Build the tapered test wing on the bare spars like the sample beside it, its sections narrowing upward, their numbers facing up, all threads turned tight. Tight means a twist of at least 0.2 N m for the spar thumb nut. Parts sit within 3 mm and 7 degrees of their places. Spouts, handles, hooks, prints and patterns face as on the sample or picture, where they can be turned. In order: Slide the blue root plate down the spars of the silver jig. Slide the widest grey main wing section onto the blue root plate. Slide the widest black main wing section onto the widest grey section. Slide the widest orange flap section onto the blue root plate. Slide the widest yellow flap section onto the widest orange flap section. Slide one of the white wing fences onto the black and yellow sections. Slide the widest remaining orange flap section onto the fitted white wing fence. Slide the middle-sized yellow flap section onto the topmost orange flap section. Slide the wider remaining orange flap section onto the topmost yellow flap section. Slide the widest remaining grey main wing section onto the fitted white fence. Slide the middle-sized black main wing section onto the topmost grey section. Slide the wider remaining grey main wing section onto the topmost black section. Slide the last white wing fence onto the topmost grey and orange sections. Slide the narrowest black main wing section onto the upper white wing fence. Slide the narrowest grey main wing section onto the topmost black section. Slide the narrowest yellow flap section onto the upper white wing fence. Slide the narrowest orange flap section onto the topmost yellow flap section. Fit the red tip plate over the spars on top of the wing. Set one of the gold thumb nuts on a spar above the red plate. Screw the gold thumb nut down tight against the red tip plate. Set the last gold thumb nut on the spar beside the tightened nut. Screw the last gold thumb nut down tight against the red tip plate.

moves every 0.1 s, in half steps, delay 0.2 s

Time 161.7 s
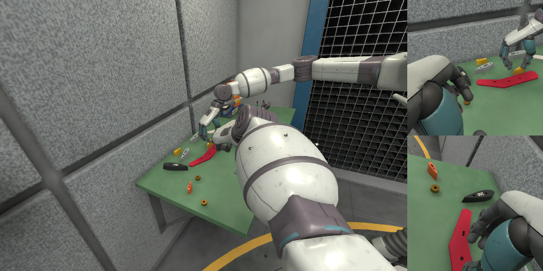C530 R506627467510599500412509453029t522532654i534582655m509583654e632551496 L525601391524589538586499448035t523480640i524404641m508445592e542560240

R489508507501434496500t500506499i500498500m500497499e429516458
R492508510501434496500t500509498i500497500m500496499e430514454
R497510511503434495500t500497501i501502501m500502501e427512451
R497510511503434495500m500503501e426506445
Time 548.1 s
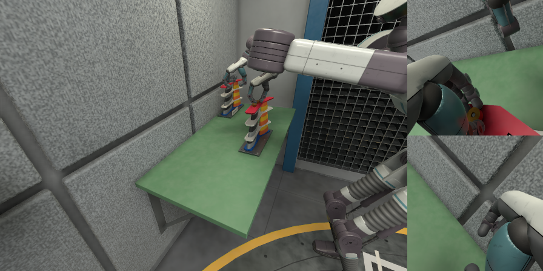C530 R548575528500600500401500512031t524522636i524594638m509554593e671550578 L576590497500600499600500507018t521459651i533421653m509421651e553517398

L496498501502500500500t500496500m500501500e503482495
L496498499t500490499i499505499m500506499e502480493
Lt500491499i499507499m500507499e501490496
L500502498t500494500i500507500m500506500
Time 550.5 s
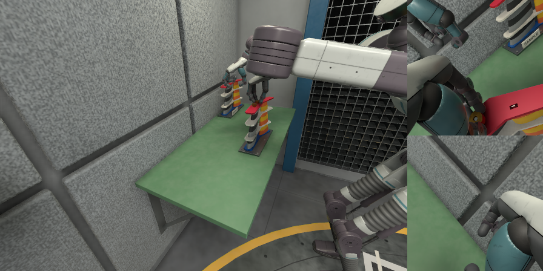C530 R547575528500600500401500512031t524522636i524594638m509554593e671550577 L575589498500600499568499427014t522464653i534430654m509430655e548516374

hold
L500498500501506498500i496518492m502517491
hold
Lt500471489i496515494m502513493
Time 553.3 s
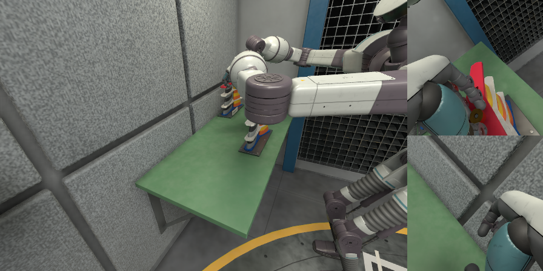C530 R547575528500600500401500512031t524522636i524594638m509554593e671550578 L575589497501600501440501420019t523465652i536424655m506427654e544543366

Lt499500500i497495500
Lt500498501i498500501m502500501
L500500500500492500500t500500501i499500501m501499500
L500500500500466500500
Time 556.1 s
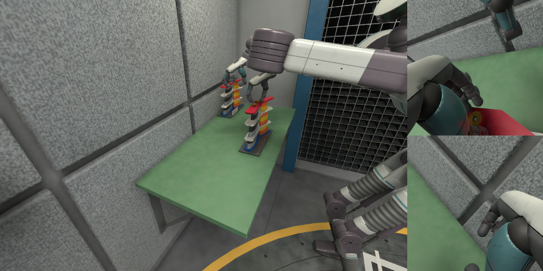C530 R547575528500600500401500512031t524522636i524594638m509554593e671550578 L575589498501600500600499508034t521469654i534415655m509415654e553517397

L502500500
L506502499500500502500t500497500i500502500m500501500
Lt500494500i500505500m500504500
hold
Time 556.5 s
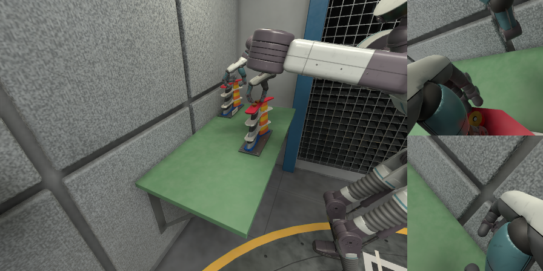C530 R547575528500600500401500512031t524522636i524594638m509554593e671550577 L575589497501600500600499508034t521469654i534415655m509415654e553517397

Lt500495500i500505500m500504500
Lt500495500i500505500m500504500
Lt500500499i500505500m500504500
Lt500500499i500505500m500504500
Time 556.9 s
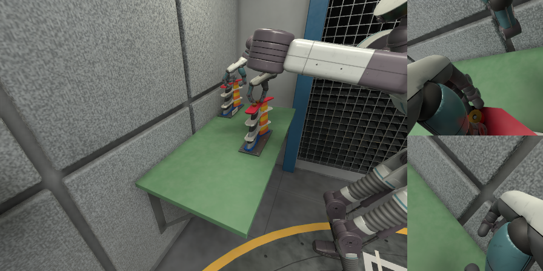C530 R547575528500600500401500512031t524522636i524594638m509554593e671550578 L575590497500600500600500508023t522464654i534421655m509419654e553517397

Li500506500m500504500
Li499506500m500504500
Lt500495499i499503499m500502499
Lt502480494i498508496m500507496
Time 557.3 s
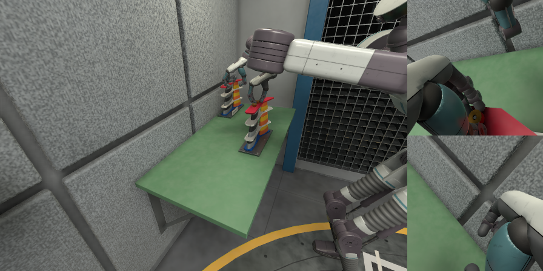C530 R547575528500600500401500512031t524522636i524594638m509554593e671550577 L575590497500600500600500508019t522464653i534427655m509424654e553517397

Lt503467489i497514494m499513494
L502500500500502500500t504464486i497517493m499515493
L500498500500516500500e499488488
L499498502500530500500i497519493m499516493
L499498504500536500500
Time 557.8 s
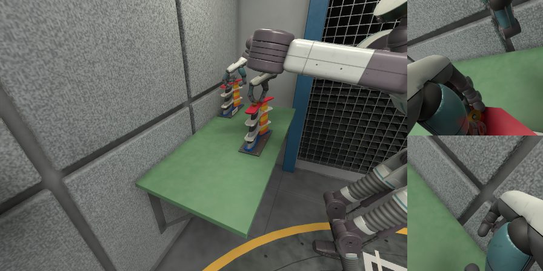C530 R547575528500600500401500512031t524522636i524594638m509554593e671550578 L575590497500600500600500507014t522460652i534427654m508425653e553517397

L500498506500538500500i496518493
L500498506500538500500
L499498504502538500500e490500459
L501498504502538500500
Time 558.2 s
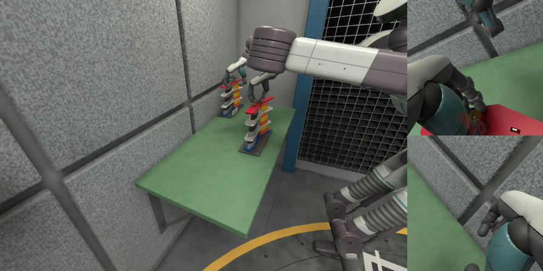C530 R547575527500600500401500512031t524522636i524594638m509554593e670550577 L576590497500600499599500483013t522460653i535429654m507426654e552516391

L501500504502538500500
L501500504500538500500e490506461
L501498504500538500500
L501498504502538500500e491506459
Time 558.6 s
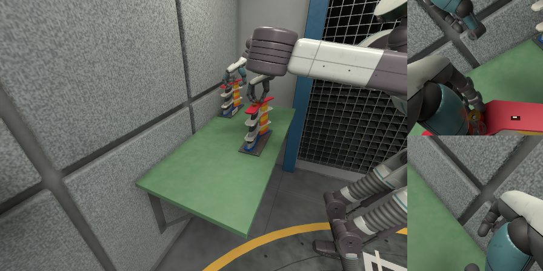C530 R547575528500600500401500512031t524522636i524594638m509554593e671550577 L576590497500600500590500457013t522461653i534429654m507426654e549516383

L501498504502536500500
L501498504502524500500
hold
Lt502465486m501514494
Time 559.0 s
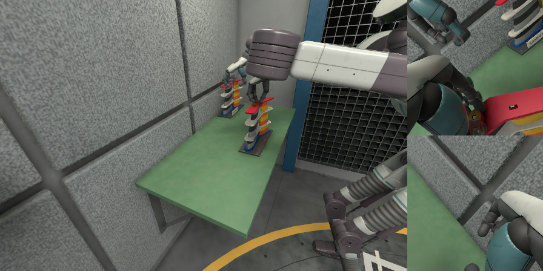C530 R547575528500600500401500512031t524522636i524594638m509554593e670550578 L576590497499600500575500434013t523461653i534429654m507427653e548517375

hold
L503498505500504500500
L506500507500518500500
L508500506500530500500
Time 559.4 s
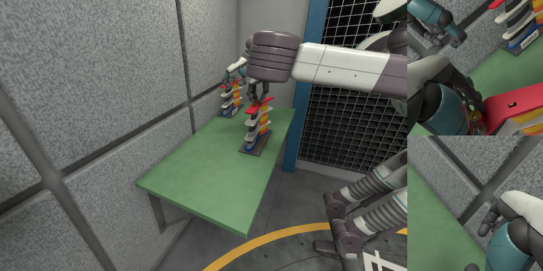C530 R547575528500600500401500512031t524522636i524594638m509554593e670550578 L576590497500600500573501432013t523461653i534429654m508427654e547518374

L508500506500538498500e497504474
L508500506500540498500
L509500504502540500500
L509500504502538500500
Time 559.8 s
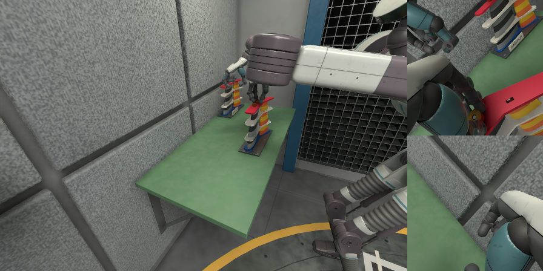C530 R547575527501600500401501512031t524522636i524594638m509554593e671550577 L576590497499600500560500420013t522461653i534429654m508426654e547519370

L509500504501540498500
L509500502500540498500
L509500502500540498500e498504484
L511500501500540498500t501465486m500515492
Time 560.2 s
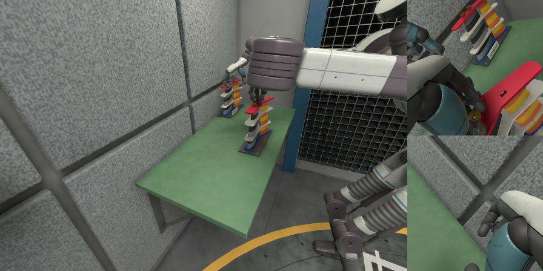C530 R547575528500600500401500512031t524522636i524594638m509554593e671549577 L576590497499600500535500406013t522461653i534429654m508426654e546521364

L510498499502540500500
L510498499502536500500
L510498499500524498500
hold
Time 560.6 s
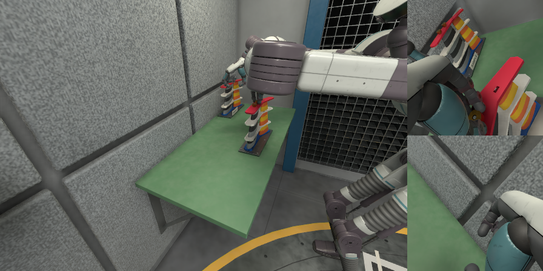C530 R547575528500600500401500512031t524522636i524594638m509554593e671550578 L576590497499600500508500400014t523461653i534428654m509426654e546523361

hold
hold
L512500499500518500500
L514500498500532500500t499465486e498514500
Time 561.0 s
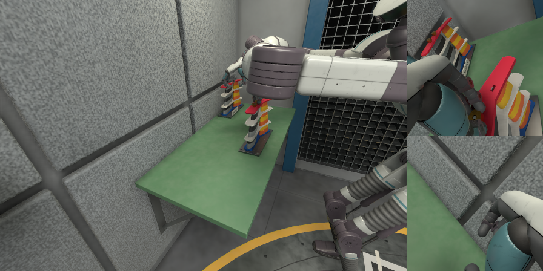C530 R547576528500600500401500512031t524522636i524594637m509554593e671550578 L576590497499600500498500400014t523461653i534428655m509426654e545524360

L512500497500536498500
L512500497500538498500
L511500495500538498500
L511500495498538499500
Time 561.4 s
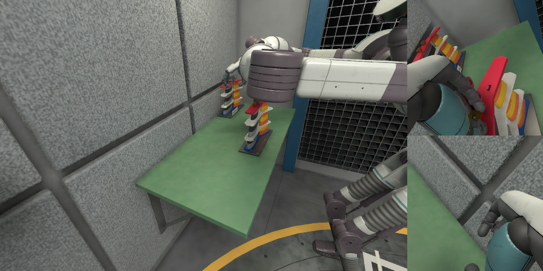C530 R547575528500600500401500512031t524522636i524594637m509554593e671549577 L576590497499600501482500402014t523461653i534428655m509426654e545527360

L503500497498538500500i497510496m498518492
L503500497500534500500e499526519
L503500497500522498500t499467486m499519491
hold
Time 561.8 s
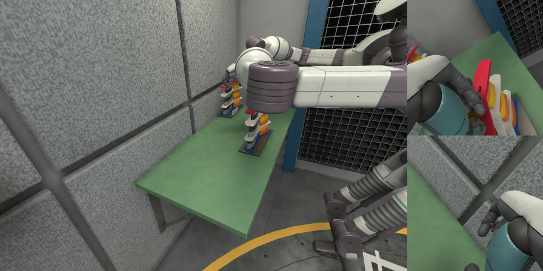C530 R547575528500600500401500512031t524522636i524594638m509554593e671549577 L577590496499600500456500410011t523459653i533433653m509423655e544534362

L504500499
hold
L504500499500504500500
L507500496498512500500t496468486
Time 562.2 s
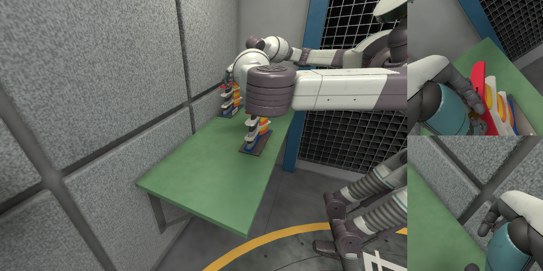C530 R547575528500600500401500512031t524522636i524594638m509554593e671550578 L577590496500600501448501414011t524459653i532432653m509424654e544536363

L509500494498520500500
L507500494498524500500
L507500494500524498500
L507500494500516498500e501506510
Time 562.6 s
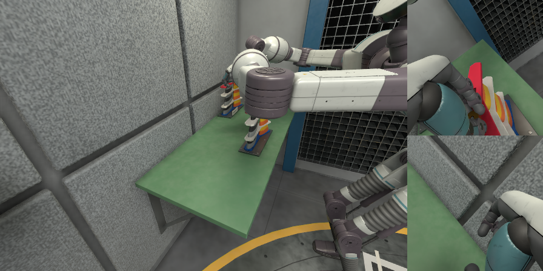C530 R547576528500600500401500512031t524522636i524594638m509554593e671550578 L577590496500600501441500419011t524459653i532432653m509423655e544538364

L507500494498508500500
hold
Lt495468486i499510496
L507500496t496476491i499508497m499514494
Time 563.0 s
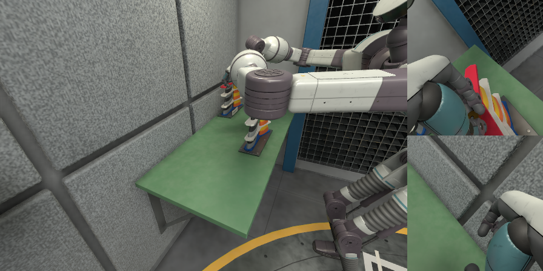C530 R547576528500600500401500512031t524522636i524594638m509554593e671550578 L577590496500600501435500424011t524459652i532432653m509423655e544539366

L499500502498494499500t498492497i500503499m500505498
L492500508500486498500t500501500i499499500m501500500
L490500509500488500500m500499500
Li499499500m500499500
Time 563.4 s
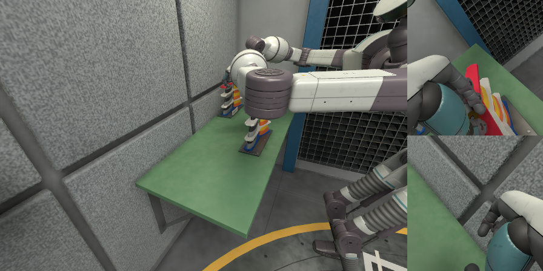C530 R547575528500600500401500512031t524522636i524594638m509554593e671550577 L576590496500600500437500422012t524460653i533432654m509423655e544539366

Lt499500500i499499500m500499500
Lt499501500i499497500m500497500
Lt498505500i500490500m500494500
Lt496507500i500487500
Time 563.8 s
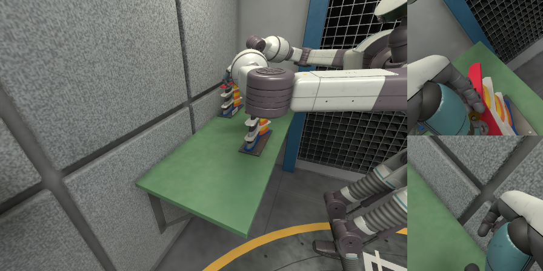C530 R547575528500600500401500512031t524522636i524594638m509554593e671550577 L576590497500600500440500420017t525462653i533429654m509422655e544538366

Lt495506500i500487500m500497500
Lt498502500i501493500
Lt499499500i501500501
L501500498500494500500t501500500i501501501m500499500
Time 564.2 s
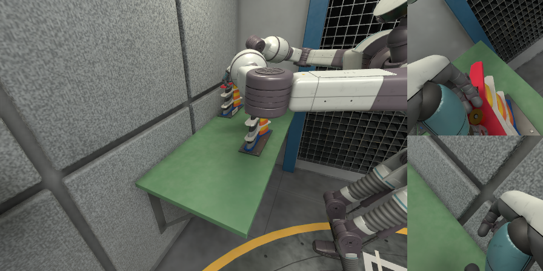C530 R547575528500600500401500512031t524522636i524594638m509554593e671550578 L575590497500600500440500420033t521469653i533415654m509416655e544538366

L500500498500470500500t500501500i500501500
L500500500500446500500e502446467
L500498500500434500500
L502498500502432500500
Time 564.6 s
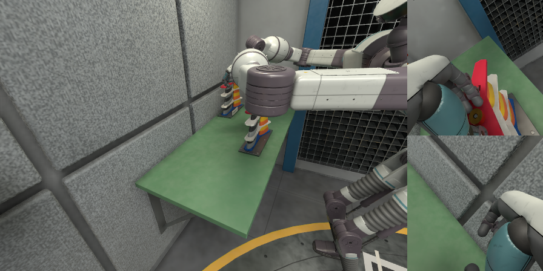C530 R547575528500600500401500512031t524522636i524594638m509554593e671550578 L575590497500600500453500412033t521469653i534415655m509415655e544537365

L502500500502434501500e504462484
L502500500502436501500e500512498
L500502500500430500500e492558510
L498502500500422500500
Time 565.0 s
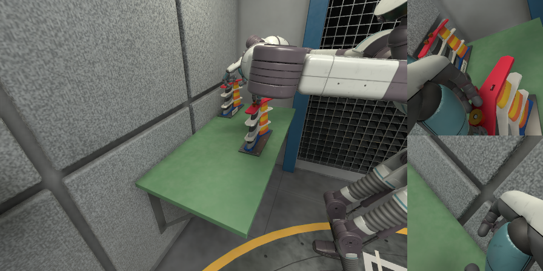C530 R547575528500600500401500512031t524522636i524594637m509554593e671550577 L575590497500600500501500400034t521469653i534415654m509415655e545524360

L500502502500416502500
L501498504501412504500
L503500503500408502500
L502500501499402502500e514480595
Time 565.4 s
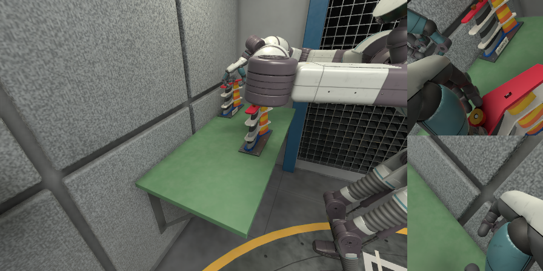C530 R547575528500600500401500512031t524522636i524594638m509554593e670550578 L575590497501600500556500417034t521470653i534415654m509415655e545530365

L500500500499400502500
L500498502499398502500e533452611
L502502501496410501500e543416603
L502498501497448503500m500499500e533430564
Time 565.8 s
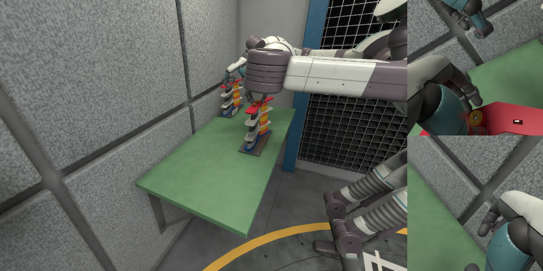C530 R547575528500600500401500512031t524522636i524594638m509554593e671550578 L575590497501600502597499475034t521470653i534415654m509415655e547528384

hold
hold
hold
hold
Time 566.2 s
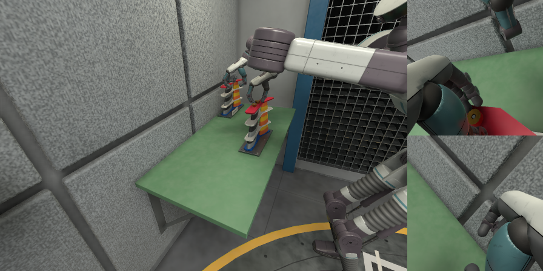C530 R548575528500600500401500512031t524522636i524594638m509554593e671550578 L576590497500600501600500507034t521470653i534415654m509415655e553517397

Lm500501500
Lt500496500i500503500m500504500
Lt500495500i500504500m500505500
Lm500505500
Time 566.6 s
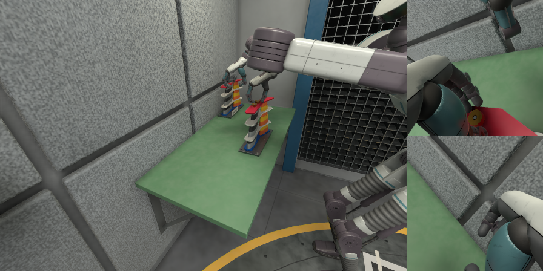C530 R547575528500600500401500512031t524522636i524594638m509554593e671550577 L575590497500600500600500507034t521470653i534415654m509415655e553516397

Lt500496500i500504500m500505500
Lt500496500i500504500m500505500
Lt500496500i500504500m500505500
Lt500501500i500504500m500505500
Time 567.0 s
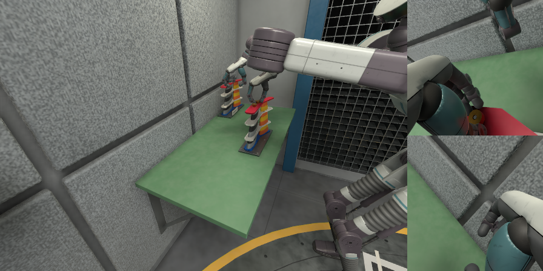C530 R547575528500600500401500512031t524522636i524594638m509554593e671550577 L575590497500600500600500507023t521464653i534420654m509421655e553516397

Li500504500m500501500
Li500504500
Lt501497500i500501500m500502499
Lt502483496i499506498m499509497
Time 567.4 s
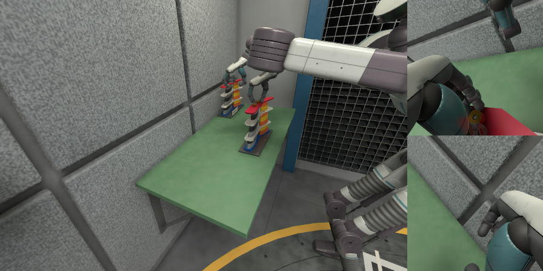C530 R547575528500600500401500512031t524522636i524594638m509554593e671550577 L575590497500600500600500507020t521465653i534424655m509424655e553516397

Lt503473492i498511496m499513495
L500500502500510498500t503474491m499513494
L499500504498524499500t503473490i498512495m499514493
L499500504500532500500t504470488i498514494m499516492
L500500506500534500500t504467487i497515494m499517492
